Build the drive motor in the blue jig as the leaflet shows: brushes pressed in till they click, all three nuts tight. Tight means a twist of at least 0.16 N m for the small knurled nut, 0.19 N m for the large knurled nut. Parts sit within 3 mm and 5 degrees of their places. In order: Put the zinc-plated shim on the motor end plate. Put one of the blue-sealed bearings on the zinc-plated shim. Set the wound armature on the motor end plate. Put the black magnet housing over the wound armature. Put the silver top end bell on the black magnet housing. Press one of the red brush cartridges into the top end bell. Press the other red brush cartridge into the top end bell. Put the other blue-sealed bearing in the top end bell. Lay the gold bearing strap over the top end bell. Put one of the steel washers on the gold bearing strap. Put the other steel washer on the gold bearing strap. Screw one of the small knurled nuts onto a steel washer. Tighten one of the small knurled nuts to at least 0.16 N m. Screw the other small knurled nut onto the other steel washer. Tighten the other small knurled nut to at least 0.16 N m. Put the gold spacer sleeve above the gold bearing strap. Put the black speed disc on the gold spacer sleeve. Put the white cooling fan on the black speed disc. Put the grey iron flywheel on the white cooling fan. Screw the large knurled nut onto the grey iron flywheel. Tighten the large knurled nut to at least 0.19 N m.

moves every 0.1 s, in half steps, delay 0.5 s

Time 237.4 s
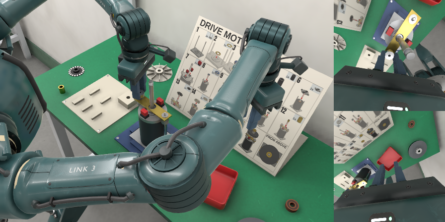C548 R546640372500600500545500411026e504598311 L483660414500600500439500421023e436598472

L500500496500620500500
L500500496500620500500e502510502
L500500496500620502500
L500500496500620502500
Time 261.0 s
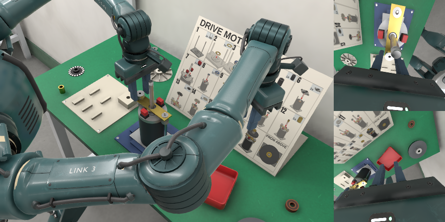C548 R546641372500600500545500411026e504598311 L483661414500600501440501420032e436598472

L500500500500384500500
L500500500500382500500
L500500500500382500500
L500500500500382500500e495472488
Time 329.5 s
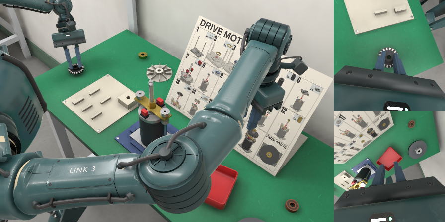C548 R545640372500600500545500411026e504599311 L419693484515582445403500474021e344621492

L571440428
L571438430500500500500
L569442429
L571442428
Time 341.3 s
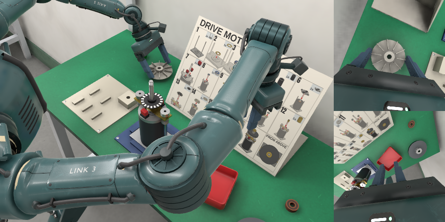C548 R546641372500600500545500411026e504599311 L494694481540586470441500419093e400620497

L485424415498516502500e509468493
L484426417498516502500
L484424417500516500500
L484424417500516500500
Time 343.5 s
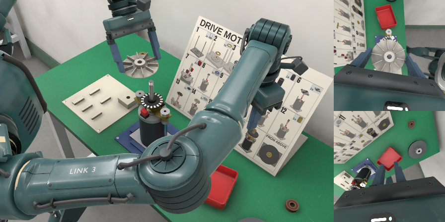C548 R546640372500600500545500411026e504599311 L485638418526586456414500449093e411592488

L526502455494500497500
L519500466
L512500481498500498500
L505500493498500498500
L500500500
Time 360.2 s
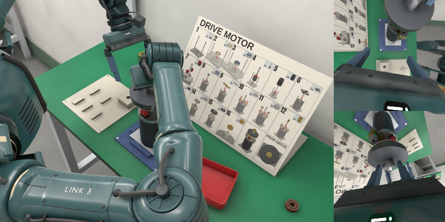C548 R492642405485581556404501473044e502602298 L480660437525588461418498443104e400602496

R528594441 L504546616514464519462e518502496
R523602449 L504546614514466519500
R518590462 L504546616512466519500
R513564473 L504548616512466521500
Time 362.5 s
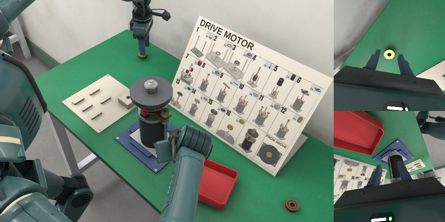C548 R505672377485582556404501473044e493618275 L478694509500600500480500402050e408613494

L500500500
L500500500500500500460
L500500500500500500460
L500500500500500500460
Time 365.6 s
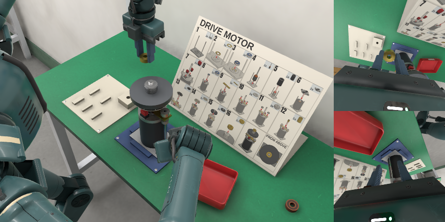C548 R505672377485582556404501473044e493618275 L487648437501600501581500442031e422577471

L511490429500458500500
L507512449500464500500
L504522479500478500500
L500522502500490500500
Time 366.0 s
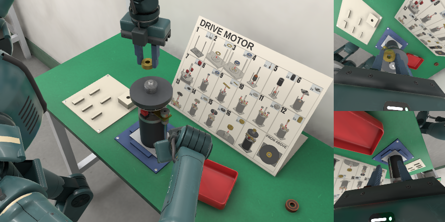C548 R505672377485582556404501473044e493618275 L490636414501600502596500472031e429569455

L499514510
L501504506
hold
hold
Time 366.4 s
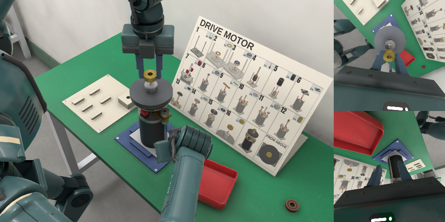C548 R505672377485582556404501473044e493618275 L492635401500600502600500499031e433567445

hold
hold
hold
L499502508498500498500
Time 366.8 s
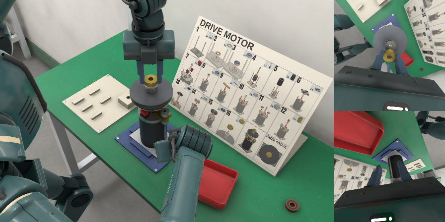C548 R505672377485582556404501473044e493618275 L492637402500600502600500502031e433568446

L498504516
L498504520496502500500
L500502520
L499502512
hold
L500500500500500498500
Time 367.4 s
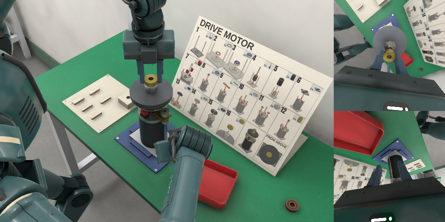C548 R505672377485582556404501473044e493618275 L492638403501600501600499501031e432568447

hold
hold
hold
L500502500
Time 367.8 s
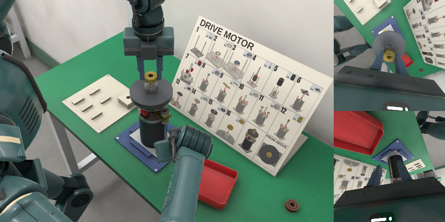C548 R505672377485582556404501473044e493618275 L491638406500600500600500500031e431568450

L500506500
L500508500
L500508500
hold
L500500500
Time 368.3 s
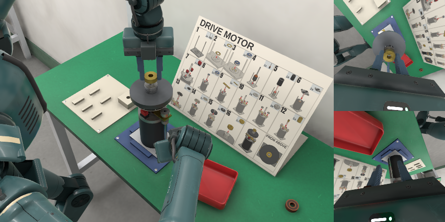C548 R505672377485582556404501473044e493618275 L492638406501600500600499500031e431568450

hold
hold
hold
hold
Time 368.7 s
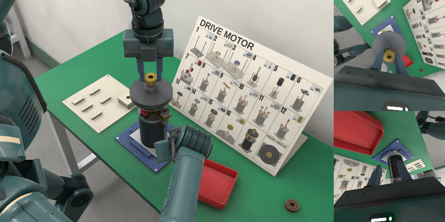C548 R505672377485582556404501473044e493618275 L492639406501600500600499500031e431569450

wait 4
L500500500500546500500
L500500500500592500500
L500500500500616500500
L500500500500616500500
L500500500502614500500
L498498500502616500500e511524513
L498498500502616500500
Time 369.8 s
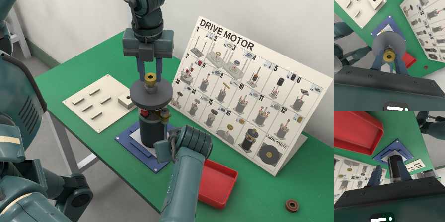C548 R505672377485582556404501473044e493618275 L492640406501600500595499469031e433571453

L498498500502616500500
L498498500502616500500
L498498502502616500500
L498498502502616500500e509520507
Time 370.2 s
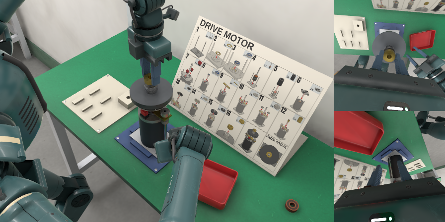C548 R505673377485582556404501473044e493618275 L492640406501600499542499409031e435577457

L500498502502616500500
L500498502504616500500
L500498502504614498500
L500498502502614498500
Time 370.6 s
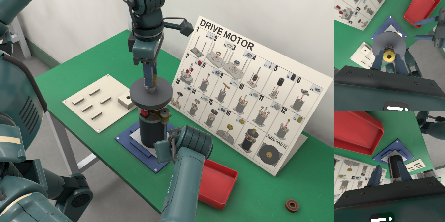C548 R505672377485582556404501473044e493618275 L492640406501600499460499408031e438584460

L500498502502616498500e504514504
L500498502502616498500
L500498502502616498500
L502498502502616498500
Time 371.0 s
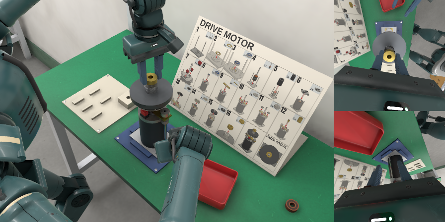C548 R505672377485582556404501473044e493618275 L492640406500600499405500468031e440589461

L502498502502616498500
L502498502502616498500
L502498500502616498500e504508500
L502498500502614498500
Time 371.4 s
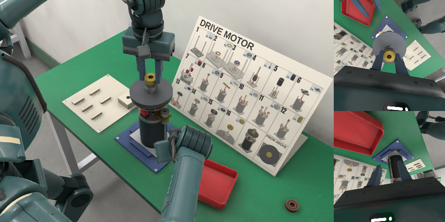C548 R505672377485582556404501473044e493618275 L491640406500600499412500548031e441593462

L502498500502608498500
L502498500502570498500
hold
hold
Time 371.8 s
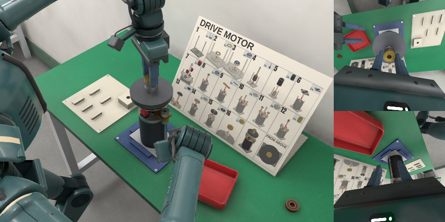C548 R505672377485582556404501473044e493618275 L491640406500600499477501597031e442597463

hold
L500500500500500500500
hold
hold
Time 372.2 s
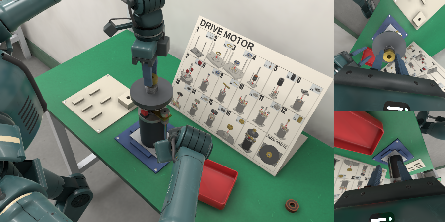C548 R505672377485582556404501473044e493618275 L491640406500600499528501596031e443599463

hold
L500500500500500500510
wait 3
L500500500502482500500
L502498500502438500500
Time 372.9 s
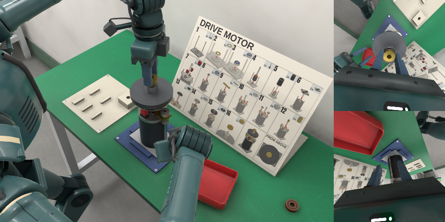C548 R505672377485582556404501473044e493618275 L491640406500600499529501596031e443599463

L502498498500400498500
L500498498498384498500
L498500500498382500500
L500500500498384500500
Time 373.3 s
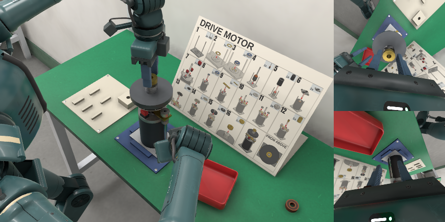C548 R505672377485582556404501473044e493618275 L491640406500600499524501597041e443598463

L500500500498382500500
L500500500498382500500e492476497
L500500500498382500500
L500500500498384500500
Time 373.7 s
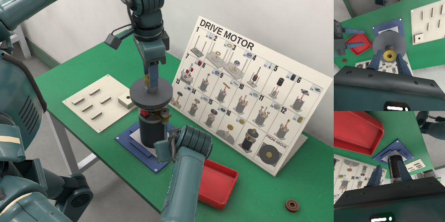C548 R505672377485582556404501473044e493618275 L491640406501600500451501587041e442596462

L500500500498382500500
L500500500498382500500
L500500500500382500500
L500500500500382500500e491472491
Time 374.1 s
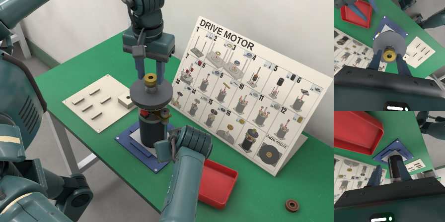C548 R505672377485582556404501473044e493618275 L492640406501600500402501520041e441591462

L500500500498382500500
L500500500498384500500
L500500500498384500500
L500500498498384500500e488470485
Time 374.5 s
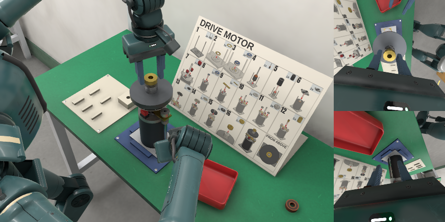C548 R505672377485582556404501473044e493618275 L492640406501600500420500440041e439587461

L500500498498382502500
L500500500500382502500
L500500500500384500500
L500500500500382500500
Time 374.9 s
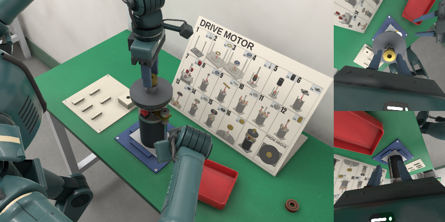C548 R505672377485582556404501473044e493617275 L492640406501600500492500400041e437582459

L500500500498382500500
L500500500498382500500
L500500500500384500500
L500500500500384500500
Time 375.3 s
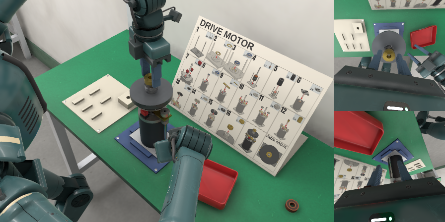C548 R505672377485582556404501473044e493618275 L492640406500600500569500428041e435576456

L500500500500400500460e487470471
L500500500500442500500
hold
L500500500
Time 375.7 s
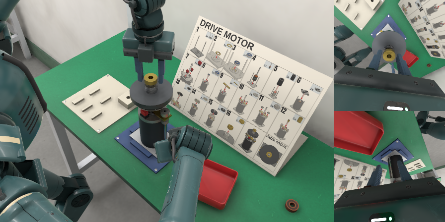C548 R505672377485582556404501473044e493618275 L492640406501600500600499503041e432570451

hold
hold
L500500500500518500500
L500500500500560500500
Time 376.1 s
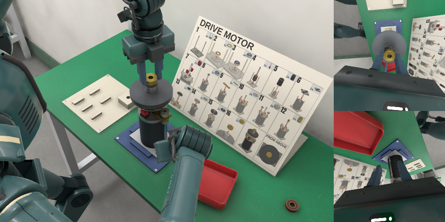C548 R505672377485582556404501473044e493618275 L492640406501600500588499548031e431566447

L500500500500598500500
L500500500500616500500
L500500500500618500500
L500500500502618500500
L500500500502618500500
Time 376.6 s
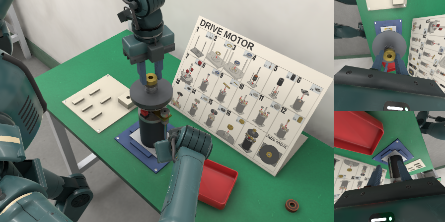C548 R505672377485582556404501473044e493618275 L492640406501600500592499539031e431568449

L500498500502616500500e511524513
L502498500502616500500
L502498500502616500500
L500498500502618500500
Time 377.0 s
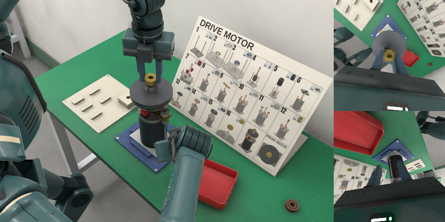C548 R505672377485582556404501473044e493618275 L492640406501600499591499459031e434575455

L500498500502618500500e509522509
L500498500502618500500
L502498500502618500500
L502498500502618500500
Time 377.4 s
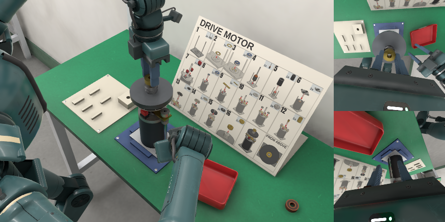C548 R505672377485582556404501473044e493618275 L492640406500600500531500405031e437580458

L500498500502618498500e507518505
L500498498502616498500
L502498498502618498500
L502498498502618500500
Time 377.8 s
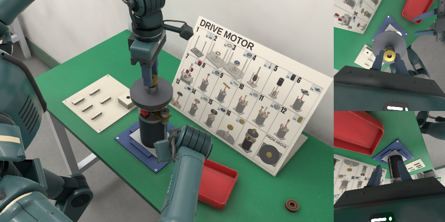C548 R505672377485582556404501473044e493617275 L492640406500600499449500414031e439586460

L502498500500618498500
L500498500500618498500e504514504
L500498498502620498500
L500498498502620498500
